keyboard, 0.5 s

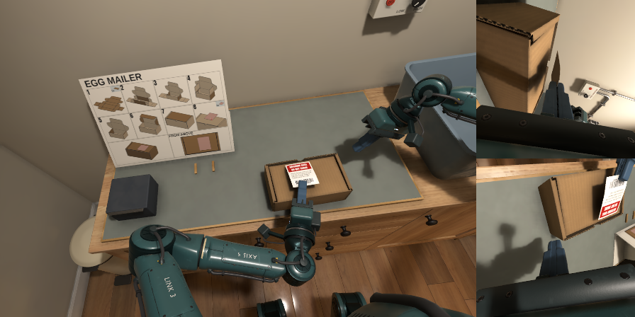R 288 583 385, -46 88 -7, -87 -47 -13, 0. L 121 595 276, 20 15 97, -3 -99 16, 0. Base. Camera 718, -7 85 53, 100 8 0

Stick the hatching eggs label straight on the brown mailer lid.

R> a109 f7 s30 i2 l15 L> a1 f18 s1 z2
